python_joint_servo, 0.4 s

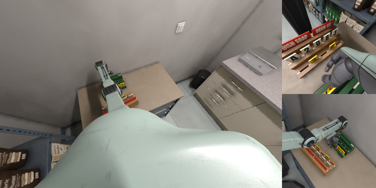R joints -10 49 37 0 -107 -110, 647 54 99, -1 -57 -82, -59 67 -46, 2, tips 24 30 149, 27 60 147, 7 43 87, -12 40 81. Torso joints 786. Camera 93 -21 889, 46 -15 -87, -31 -95 0
arm.servo_j([-0.169, 0.847, 0.646, 0.007, -1.868, -1.914])
arm.gripper.move(0.002)
arm.move_thumb(0.024, 0.030, 0.149)
arm.move_index(0.027, 0.060, 0.147)
arm.move_middle(0.007, 0.043, 0.087)
arm.move_ring(-0.012, 0.040, 0.081)
torso.move(0.786)

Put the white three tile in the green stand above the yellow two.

arm.servo_j([-0.146, 0.771, 0.811, 0.134, -1.903, -1.615])
